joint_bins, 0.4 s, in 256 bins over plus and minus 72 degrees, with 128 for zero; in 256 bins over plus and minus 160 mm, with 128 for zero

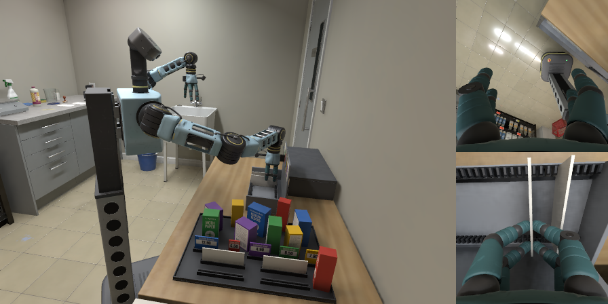R joints 67 29 -64 62 -114 93 153, 589 -229 917, -1 0 -100, 58 81 -1, 0, tips 19 -8 130, 19 6 130, -19 7 130, -19 -7 130. L joints 144 73 -111 105 -67 115 -56, 381 360 1220, 0 0 -100, 0 -100 0, 112, tips 19 66 131, 19 -66 131, -19 -66 131, -19 66 131. Torso joints 735. Base. Camera -73 -1109 1431, 41 85 -34, 90 -42 4

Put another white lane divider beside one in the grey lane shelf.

128 128 128 128 128 128 128 7 128 120 131 128 139 132 128 139 133 128 116 132 128 128 128 128 128 128 128 255 128 128 128 128 128 128 128 128 128 128 128 128 128 128 128 128
